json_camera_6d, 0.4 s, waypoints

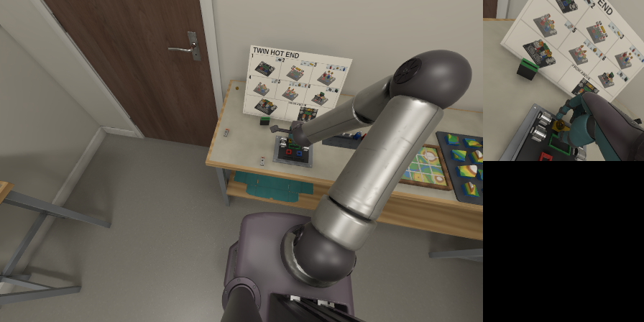R 226 -102 902, 2 42 91, 25 -88 40, 8, tips 5 30 125, 25 62 127, 7 44 74, -9 41 66, -21 40 60. Base. Camera 791, 0 -47 -88
{"arm": {"position": [0.226, -0.102, 0.902], "rotation": [-0.969, -0.217, 0.123, 0.248, -0.881, 0.404], "gripper": 0.008, "thumb": [0.005, 0.030, 0.125], "index": [0.025, 0.062, 0.127], "middle": [0.007, 0.044, 0.074], "ring": [-0.009, 0.041, 0.066], "little": [-0.021, 0.040, 0.060]}, "base": [0.000, 0.000, 0.000]}

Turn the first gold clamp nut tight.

{"arm": {"position": [0.226, -0.102, 0.902], "rotation": [-0.969, -0.217, 0.122, 0.248, -0.881, 0.404], "gripper": 0.000, "thumb": [0.009, 0.042, 0.124], "index": [0.024, 0.049, 0.125], "middle": [0.007, 0.044, 0.073], "ring": [-0.009, 0.041, 0.066], "little": [-0.020, 0.040, 0.060]}, "base": [0.000, 0.000, 0.000]}
